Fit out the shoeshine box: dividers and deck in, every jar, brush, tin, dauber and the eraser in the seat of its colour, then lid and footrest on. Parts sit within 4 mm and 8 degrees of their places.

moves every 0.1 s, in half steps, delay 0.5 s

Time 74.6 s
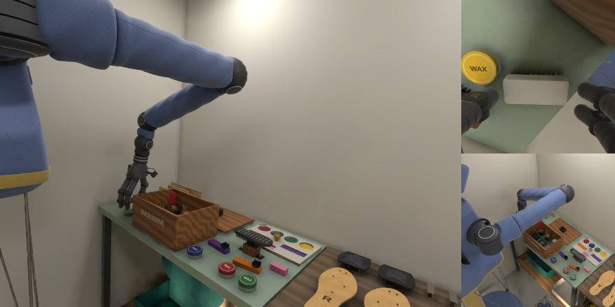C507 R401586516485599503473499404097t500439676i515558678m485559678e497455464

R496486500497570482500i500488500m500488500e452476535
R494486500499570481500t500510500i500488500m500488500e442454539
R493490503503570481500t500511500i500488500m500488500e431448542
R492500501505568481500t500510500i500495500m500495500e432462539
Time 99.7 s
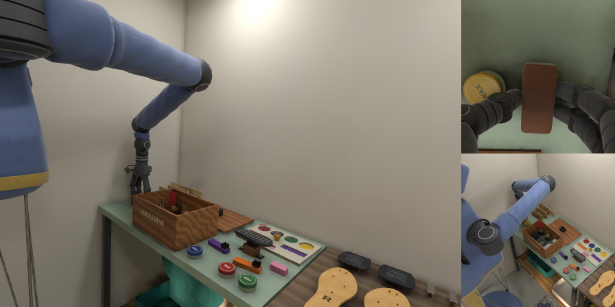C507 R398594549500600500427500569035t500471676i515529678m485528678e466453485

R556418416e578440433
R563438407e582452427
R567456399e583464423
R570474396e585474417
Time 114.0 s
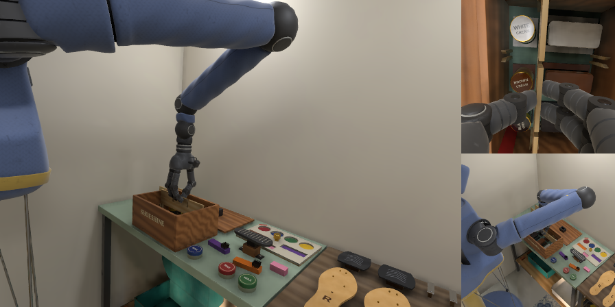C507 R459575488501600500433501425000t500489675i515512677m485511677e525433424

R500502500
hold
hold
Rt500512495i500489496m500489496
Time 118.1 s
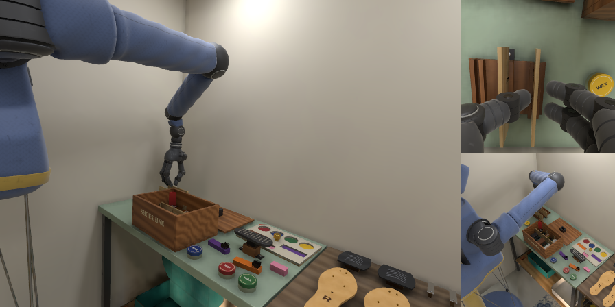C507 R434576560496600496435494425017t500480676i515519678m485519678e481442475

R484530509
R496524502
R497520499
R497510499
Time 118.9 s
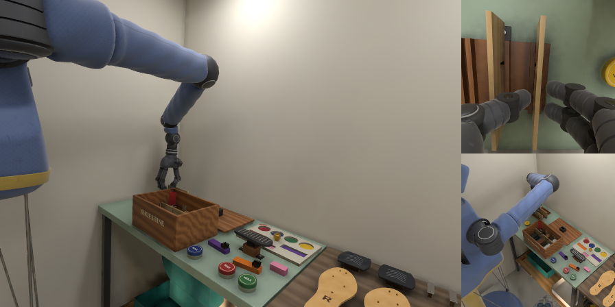C507 R427587566496600495435494425017t500480676i515519678m485519678e472451482

Rt500505500i500496500m500496500
Rt500505500i500496500m500495500
Rt500505500i500496500
Rt500505500i500496500m500495500
Rt500499500i500495500m500501500
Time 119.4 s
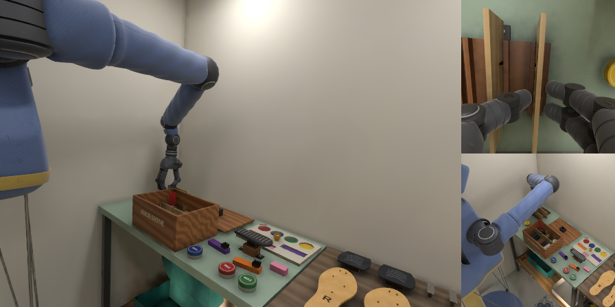C507 R427587566496600496435494425013t500482677i515518678m485517678e472452482

Rt500505498i500497499m500496499
Rt500514493i500491495m500489495
Rt500523488i500485492m500483492
Rt500523488i500484492m500482492
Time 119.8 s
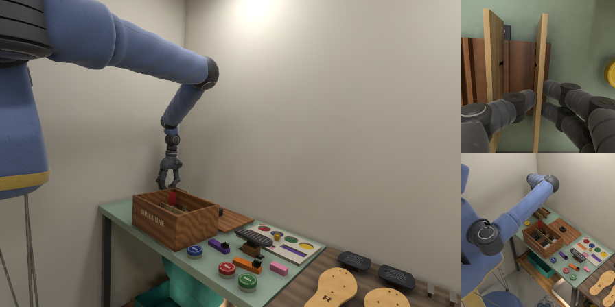C507 R427587566496600496435494425003t500487677i515513678m485513678e472452482

hold
Ri500484493
hold
hold
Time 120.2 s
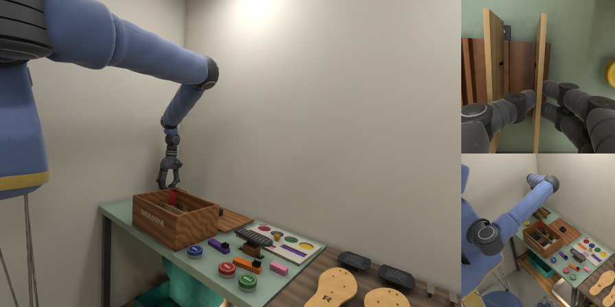C507 R427587566496600496435494425001t500488676i515512677m485512678e472452482

R497486499
R498470496500498500500
R500444489500492500500e504458494
R503424475500482500500
R508412451502468499500
R513416426500456500500
R517426409500446500500
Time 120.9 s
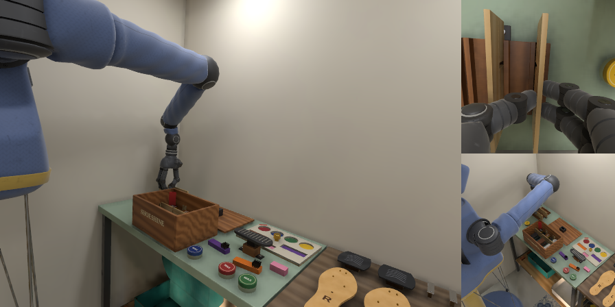C507 R427586566496600496435494425000t500489676i515511677m485511678e473451481

R518438402500440500500
R519450399500436500500e539428447
R519458399497434499500e534430447
R517462400497434499500e532436446
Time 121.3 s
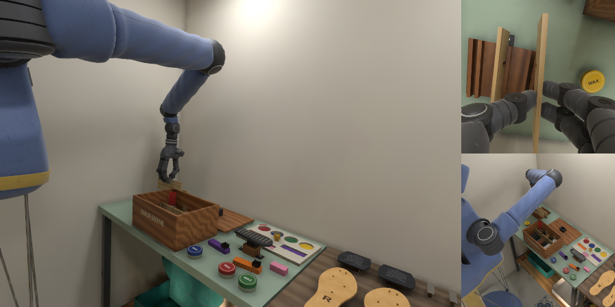C507 R429568557497600496453496412000t500489676i515511677m485511678e480434474

R518468397497434499500e533442443
R519474395497434499500e533448443
R522480391497434499500e534454441
R521486388497438499500e536462440
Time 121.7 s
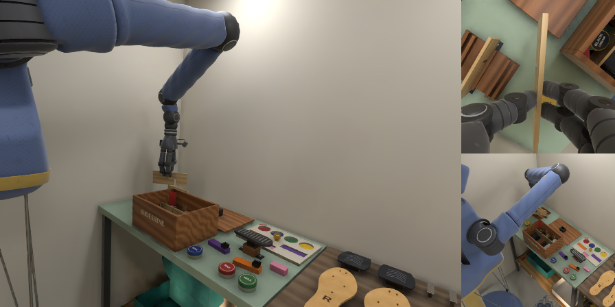C507 R433557536500600497496497400000t500489676i515511677m485511678e490417462

R523494387496444500500e536470440
R519506399496454500500
R515518416497466499500
R509524449497480499500
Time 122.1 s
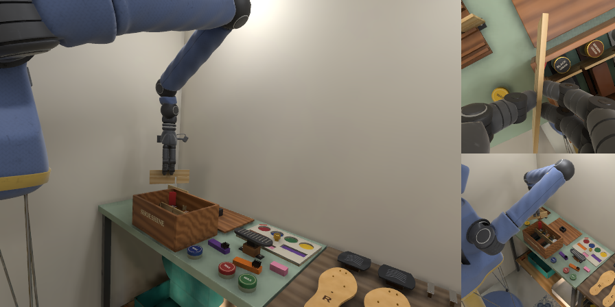C507 R438552516502600497538497407000t500489676i515511677m485511678e495407452

R503524475497490499500
R499514492
hold
R497498499500500500500
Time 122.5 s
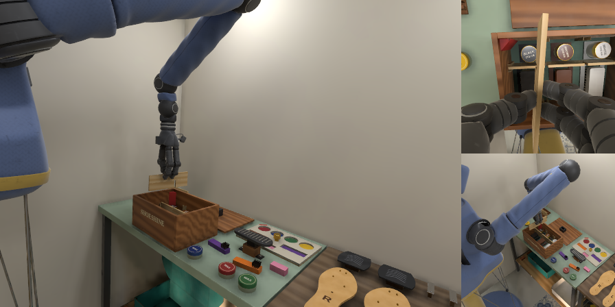C507 R442553494503600497570496428000t500489676i515511677m485511678e502400440

hold
hold
R496500500498500496500
R494504500496500495500
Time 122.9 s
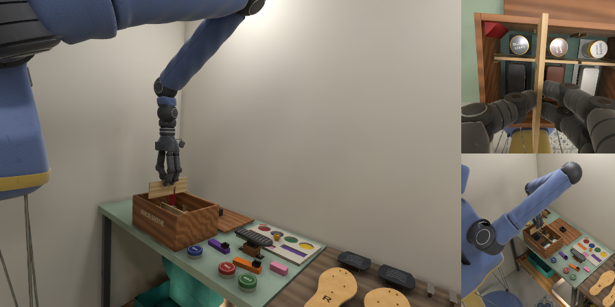C507 R444557489504600496574495433000t500489676i515511677m485511678e505402438

R494506500
R496506500499500498500
R499508498
R499508498
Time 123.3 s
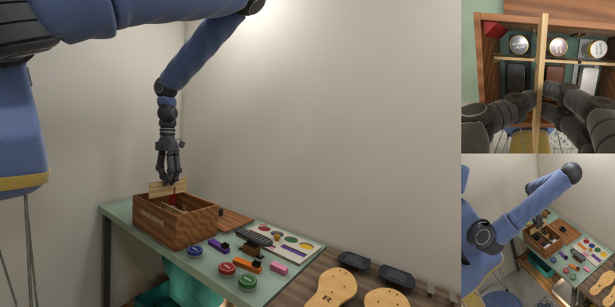C507 R444557489505600496574494434000t500489676i515511677m485511678e504402439

hold
hold
hold
R496498500
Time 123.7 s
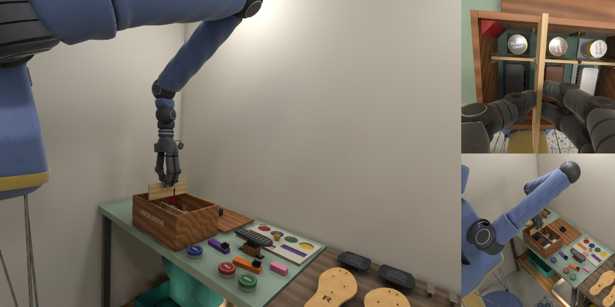C507 R443559489506600495574492434000t500489676i515511677m485511678e503403441

hold
R496498500
R496498500
hold
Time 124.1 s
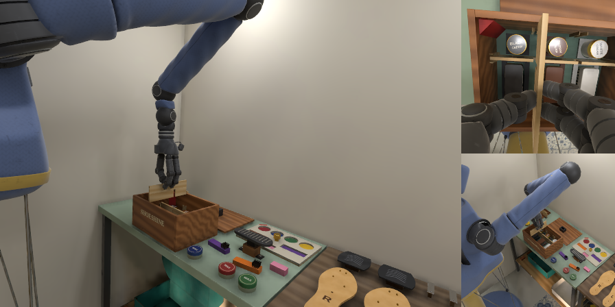C507 R444560489506600495574492434000t500489676i515511677m485511678e503404441

hold
R498508501
R498520501e520534501
R497534499e529562503
R497540499e525562507
R500534500e512542508
R497522499e503524507
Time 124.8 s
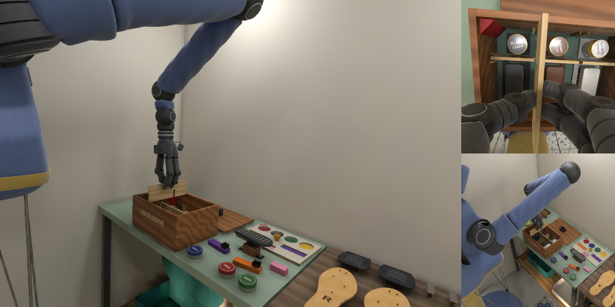C507 R443560489506600495574492434000t500489676i515511677m485511678e503405442

hold
R496500500
hold
hold
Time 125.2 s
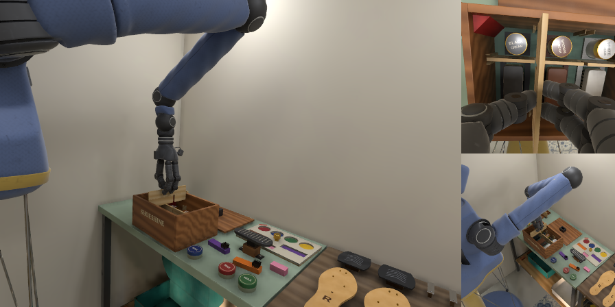C507 R443567489506600495574492434000t500489676i515511677m485511678e506414443

hold
hold
R497498499
R497502499
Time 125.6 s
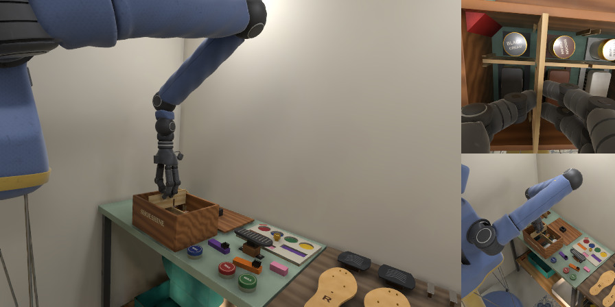C507 R443570489506600495574492434000t500489676i515511677m485511678e507416444

R498504501
R498506501
R497508499
R497510499
R496510500
R496510500
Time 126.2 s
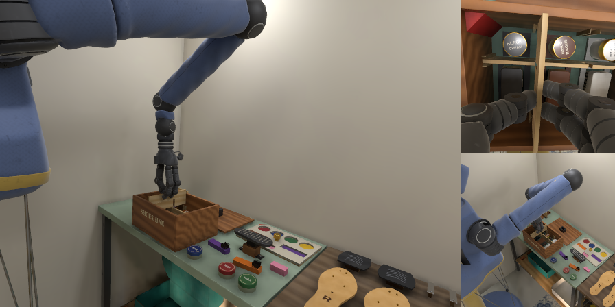C507 R443570489506600495574492434000t500489676i515511677m485511678e507417444

R498508501
R498508501
R497508499
R497510499e512526497
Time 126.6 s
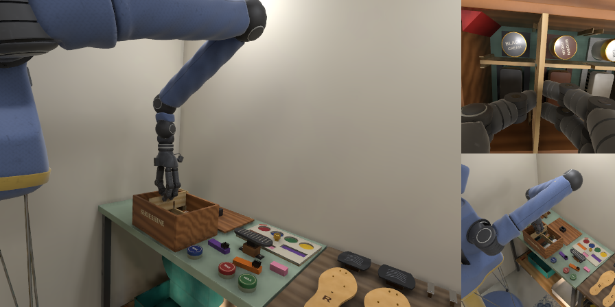C507 R444573489506600495574492434000t500489676i515511677m485511678e507419445

R497510499e518536492
R497510499e518540492
R497508499500500500500e515532494
R496508500
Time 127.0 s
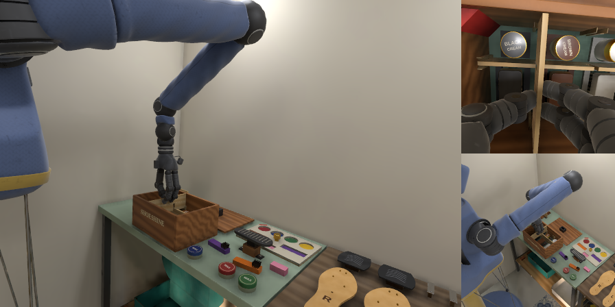C507 R444575489506600495574492434000t500489676i515511677m485511678e507420446

R497510499
R497510499
R497508499
R497508499
